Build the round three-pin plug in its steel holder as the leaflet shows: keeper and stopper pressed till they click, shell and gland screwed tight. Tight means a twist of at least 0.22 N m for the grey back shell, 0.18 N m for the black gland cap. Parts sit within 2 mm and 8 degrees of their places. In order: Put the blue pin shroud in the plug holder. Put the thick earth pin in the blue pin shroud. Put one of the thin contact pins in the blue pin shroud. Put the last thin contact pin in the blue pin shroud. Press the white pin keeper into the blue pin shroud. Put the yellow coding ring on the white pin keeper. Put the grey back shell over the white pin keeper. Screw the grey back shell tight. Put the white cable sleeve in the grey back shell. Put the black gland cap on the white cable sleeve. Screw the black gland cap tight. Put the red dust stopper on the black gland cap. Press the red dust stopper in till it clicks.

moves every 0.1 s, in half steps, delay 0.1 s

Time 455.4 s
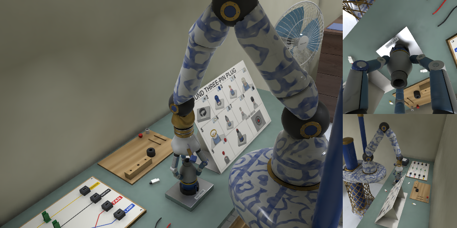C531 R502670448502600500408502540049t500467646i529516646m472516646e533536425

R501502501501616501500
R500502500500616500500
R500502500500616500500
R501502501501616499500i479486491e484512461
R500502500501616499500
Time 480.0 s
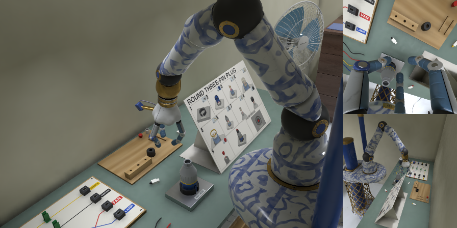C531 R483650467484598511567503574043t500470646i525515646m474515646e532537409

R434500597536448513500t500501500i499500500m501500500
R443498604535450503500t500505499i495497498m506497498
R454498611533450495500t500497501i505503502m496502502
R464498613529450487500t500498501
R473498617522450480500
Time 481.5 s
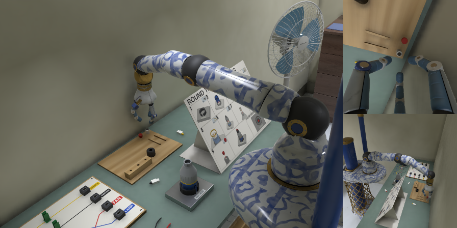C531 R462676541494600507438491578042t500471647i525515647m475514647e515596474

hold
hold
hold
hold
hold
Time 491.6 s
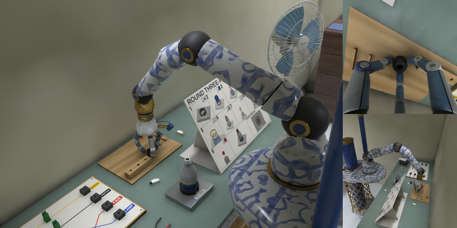C531 R467688502500600500432500427038t500472646i523513647m477514647e513572460

Rt500505500i495497500m505497500
Rt500501500i499499499m502499500
Rt500505498i492495496m508495496
Rt500511495i485491492m515491492
R500496500t500516493i480488489m520489489
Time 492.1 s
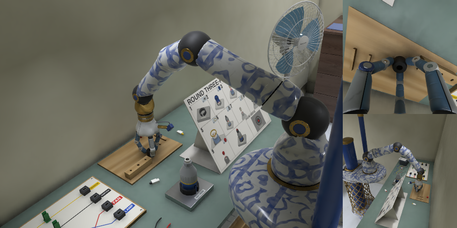C531 R467688501500600500432500427031t500476647i520511647m480512647e513572460

R500472500m518489490
R500444500500496500500
R501412499500482500500i480490490e520450480
R502390496501466499500
R502380485501454499500
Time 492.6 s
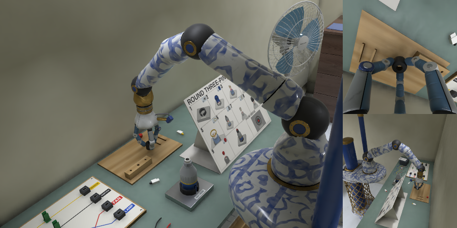C531 R466676501499600500437500423028t500477646i519510646m482511646e516565458

R503382470499446499500
R503400441499442499500
R504422411499442499500
R509454390499442499500
R518484382499442499500
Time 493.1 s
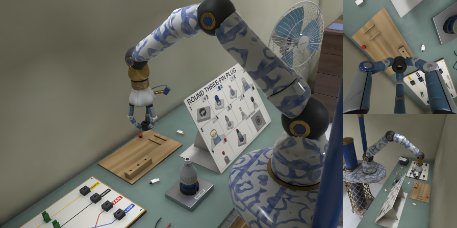C531 R467648489499600500481500402028t500477646i518510646m481511646e528547449

R536498385499442499500
R560498393499442499500
R584498411500442500500
R603500429499444499500
R610500443499450499500
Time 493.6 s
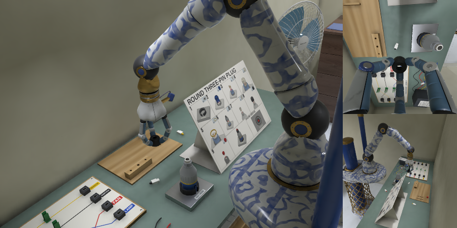C531 R480646459499600501535501406028t500477646i518510646m481511646e542534437

R605504452499460499500
R573520467500476497500
R538534485
R513526496497498497500
R504510499
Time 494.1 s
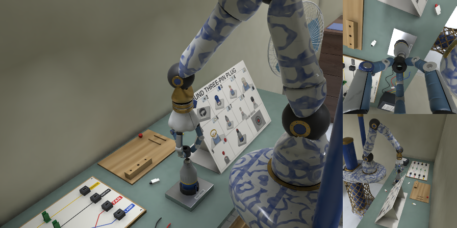C531 R502650448499600501562501421028t500477646i518510646m481511646e555527430

hold
hold
hold
Rt500515493i481491490m517488490
hold
hold
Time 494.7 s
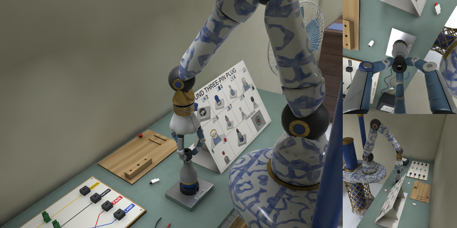C531 R502651448500600500562500422028t500477646i518510646m481511646e554528431

R500506500501500501500
R501514499504500502500
R501518499
R501518499501500501500
R501516501
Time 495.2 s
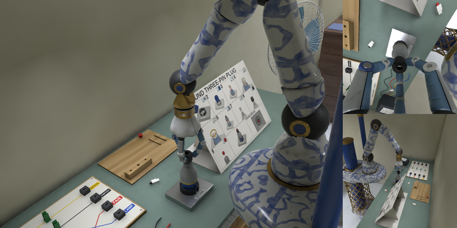C531 R502654448499600502562502422028t500477646i518511646m481510646e553528431

R501512501
R500508500
R500506500
hold
hold
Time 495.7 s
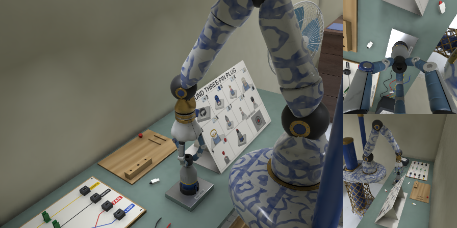C531 R502657448499600502562502422028t500477646i518511646m481510646e550529433

hold
R500500500500520500500t500516492i480489489m519488489
R500500500500544500500t500517492i480488489m520488489
R499500499500574500500e491500481
R497500500500602500500i479489488
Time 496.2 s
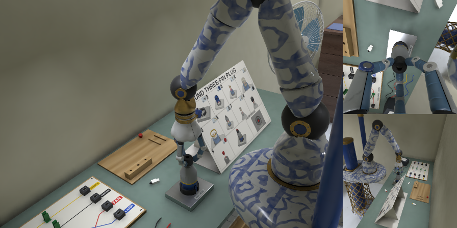C531 R502657448499600502549502413027t500478646i518510646m481511646e550529432

R497500500501614501500
R499500501501616501500
R499500499500616500500
R497500500500616500500
R499500501500616500500
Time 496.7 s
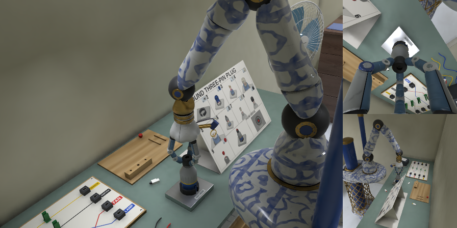C531 R502658448501600502449502414027t500478646i519510646m482511646e547530427

R499500501500616500500
R499500501500616500500
R499500501501616501500e490502480
R500500503501616501500
R501500501500616500500
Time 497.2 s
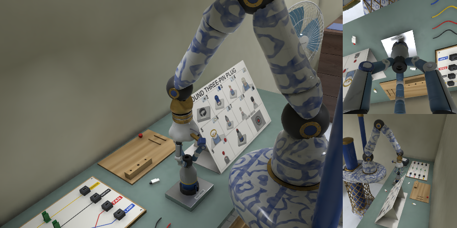C531 R502658448502600501400502507027t500478646i519510646m482511646e544530423

R501500501499616501500
R499500501500616500500
R501500501500616500500m519486488
R501500501501616501500e490504474
R501500501501616501500
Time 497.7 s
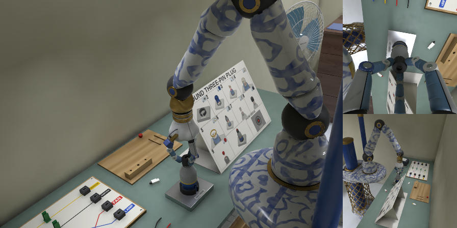C531 R502658448501600499462502592027t500478646i519510646m482511646e542531419

R500500500500616500500
R503500500500616500500
R503500500500616500500
R503502500500616500500
R501502499500612500500e488512462
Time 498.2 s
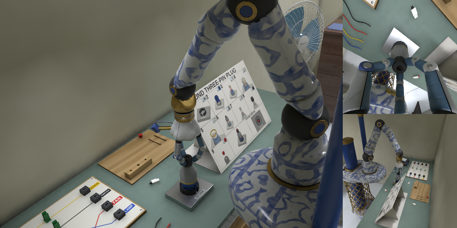C531 R502658449499600499566501575027t500477646i519510646m482511646e540532412

R501500499501586501500
R501500499500558500500
R500500500500530500500i478490489m519487489
hold
hold
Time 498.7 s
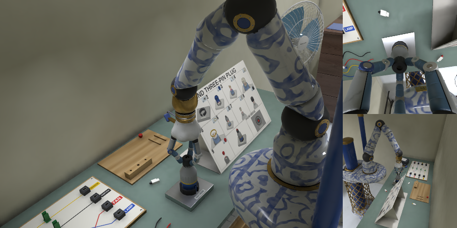C531 R502658448498600500599502515027t500478646i518510646m481511646e538535405

hold
R500500500500500500500
Rt500513494i484492492m515490492
Rt500504498i494497498m505496498
R500498500t500499500i501500500m499500500
R500498500500492500500t500499500i501501500m499500500
R499498501500482500500t500499500i501501500m499501500
R499498501500458500500t500498500i501501500m499501500
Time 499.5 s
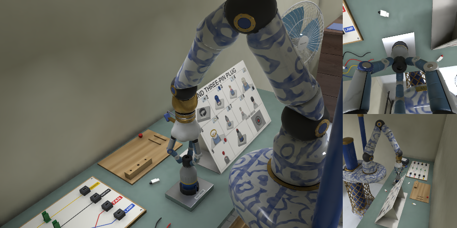C531 R502657448498600500599502517031t500475646i520511647m479511646e538535405

R500500500501432499500t500497500i503501500m498502500
R500500500501408499500m498502499
R500500500500390497500t500499500i503501500
R500498500501384499500i503502500m498501500
R499498499500384500500i502501500
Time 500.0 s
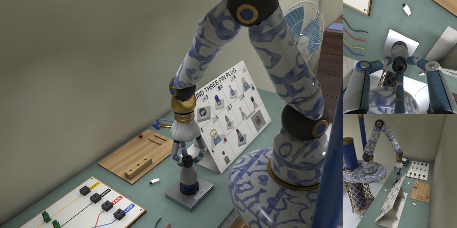C531 R502658448500600500564500577037t500472646i523513647m477513646e540533411

R499498499500386500500t500499500
R499500501500384500500
R501500501500384500500
R501500501500384500500
R500500500499384499500e505498514
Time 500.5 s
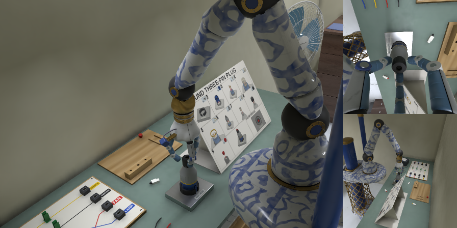C531 R502657448500600501459499591040t500472646i525514647m476514646e544531419

R500498500499384499500
R499500499500384500500
R500500500500384500500
R500500500500386500500
R500500500500386500500
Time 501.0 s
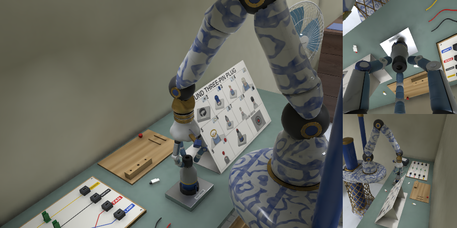C531 R502658448500600500400500504040t500472646i525514647m476514646e546530424

R503500500501384499500
R501498501501384499500
R500498500500384500500
R500500500499384499500
R500500500499384499500
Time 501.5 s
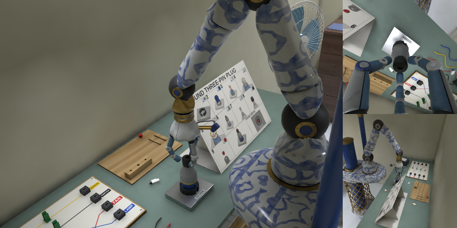C531 R502657448500600501451500413040t500472646i525514647m476514646e548530428

R500500500500384500500
R500500500500388500500
R500500500500400500500
R500500500500440500500
hold
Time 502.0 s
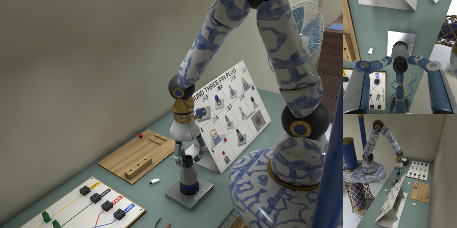C531 R502658448500600500552500415040t500472646i525514647m476514646e549530433

R500500500500498500500
R500500500
Rt500502500i497498499m502499500
R500500500500506500500t500504500i495497499m504498500e498498491
R500500500500512500500t500504500i495498500
R500498500500518500500t500504500i496498500m504498500
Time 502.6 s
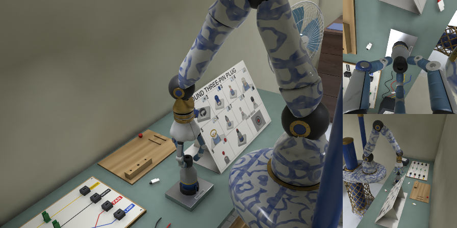C531 R502658448500600500558500419037t500473646i523513646m477513646e549530433

R500498500500526500500t500504500i500501500m504498500
R500500500501546501500t500504500i501501500m501499500
R500502500501570501500t500501500i498499499
R500502500500592500500t500505497i488493495m508494496
R500500500500608500500t500511494i480489490m517489491
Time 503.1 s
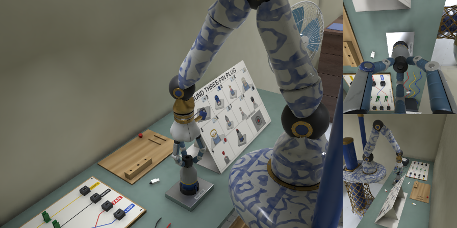C531 R502658448500600501524501403031t500478647i522512647m480512647e549530431

R500500500500614500500t500516492i476487487m521487487
R500500500499616501500i477488488m521489488
R500500500499616501500m520489489
R500500500500616500500
R500500500500616500500i478489488e490500477
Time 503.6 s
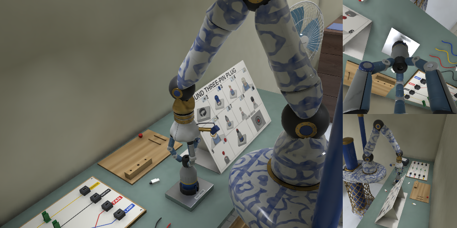C531 R502658448500600500426500432027t500478645i519510646m482511646e547530428

R500500500500616500500
R500500500500616500500
R500500500500618500500
R500500500501616501500
R500500500501616501500
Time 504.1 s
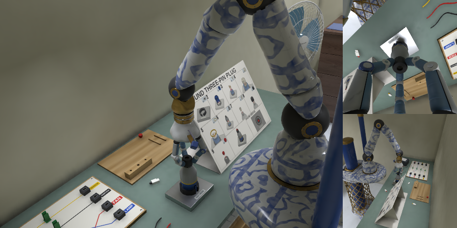C531 R502658448501600500407500536027t500478645i519510646m481510646e544530422

R500500500500616500500
R500500500500616500500e489506472
R500500500500616500500m521490489
R500500500500616500500
R500500503501616501500
